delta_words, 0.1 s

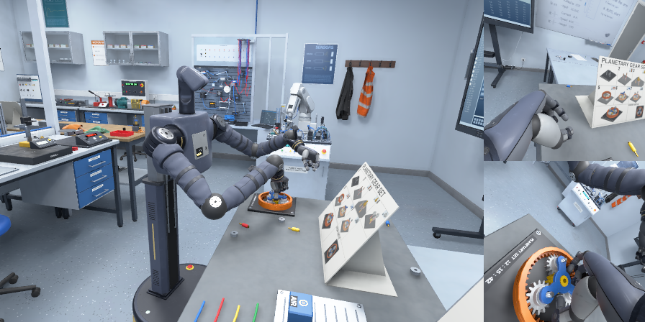R 178 525 1209, 14 99 -3, 21 0 98, 31, tips 16 15 108, 16 79 108, 6 43 73, -10 41 63, -22 39 56. L 336 397 1271, -13 64 -76, -99 0 17, 4, tips 15 -33 124, 15 -61 125, 7 -44 74, -10 -41 66, -22 -39 60. Base. Camera 562, 1 28 96, 100 -3 0

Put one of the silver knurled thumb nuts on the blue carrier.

R right 0 close 1t500500500i500500500m500500501r500500502l501500503 L right 0 close 1t500500500i500500500m500500500r500500499l500500500 B500500500
